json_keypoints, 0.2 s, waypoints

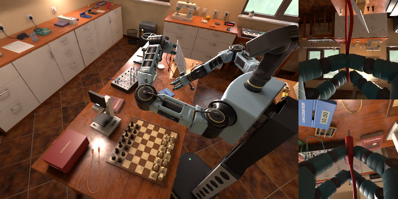R 472 -36 1044, 59 30 -75, -32 94 13, 5, tips 19 -8 131, 19 13 131, -19 5 130, -19 -5 130. L 563 -40 1287, 28 -82 -50, 95 32 0, 0, tips 19 4 110, 19 -7 110, -19 -6 129, -19 7 129. Base. Camera -9 654 1734, 50 -48 -72, -65 -76 5
{"right": {"points": [401.8, -72.3, 1133.8, 476.0, -47.6, 1042.0, 468.1, -24.4, 1045.1], "thumb": [18.5, -8.1, 130.7], "index": [18.6, 12.7, 131.4], "middle": [-18.6, 4.9, 130.0], "ring": [-18.6, -5.4, 129.8]}, "left": {"points": [529.3, 58.9, 1347.0, 572.5, -36.3, 1287.2, 553.5, -42.8, 1287.2], "thumb": [18.6, 3.8, 109.6], "index": [18.6, -6.7, 109.8], "middle": [-18.6, -6.3, 129.3], "ring": [-18.6, 7.1, 129.5]}, "base": [0.0, 0.0, 0.000]}

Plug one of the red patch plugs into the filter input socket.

{"right": {"points": [382.1, -78.8, 1141.8, 455.1, -52.3, 1049.8, 448.7, -33.5, 1052.3], "thumb": [18.5, 6.8, 123.1], "index": [18.6, -12.9, 117.5], "middle": [-18.6, -15.3, 117.7], "ring": [-18.6, 14.7, 117.6]}, "left": {"points": [532.8, 53.4, 1347.2, 576.4, -41.8, 1287.6, 557.5, -48.3, 1287.6], "thumb": [18.6, -4.1, 103.5], "index": [18.6, 5.3, 100.7], "middle": [-18.6, -2.6, 127.9], "ring": [-18.6, 3.2, 127.9]}}
